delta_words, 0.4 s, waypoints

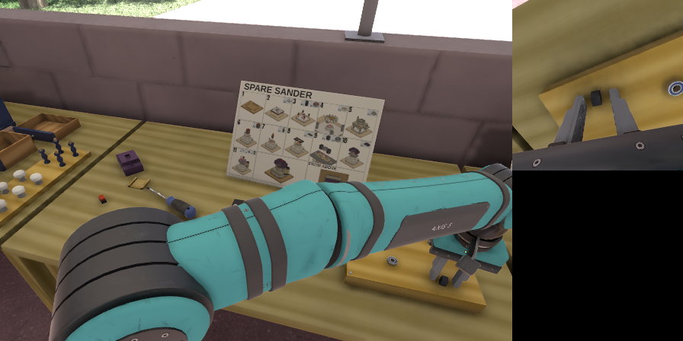R 397 540 356, 0 100 0, -91 0 41, 32. Camera 1434, 1 60 80, 100 -1 0

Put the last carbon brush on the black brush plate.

R down 2 tipaway 0 close 32
